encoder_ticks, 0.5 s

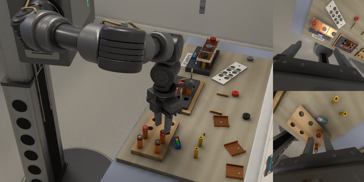R joints 109 39 -124 120 -64 3 -60, 454 -281 109, 0 0 -100, 74 -68 0, 32. L joints 125 30 -121 96 -75 28 152, 546 271 277, 0 0 -100, 0 -100 0, 110. Torso joints 745. Base. Camera 526 -1225 949, -13 79 -60, 99 16 -1
3287,2487,641,3409,1317,2080,1362,32,3469,2387,672,3143,1197,2370,3778,110,745,0,0,2048

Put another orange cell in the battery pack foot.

3248,2483,634,3391,1332,2048,1350,14,3469,2387,672,3143,1197,2370,3778,110,745,0,0,2048
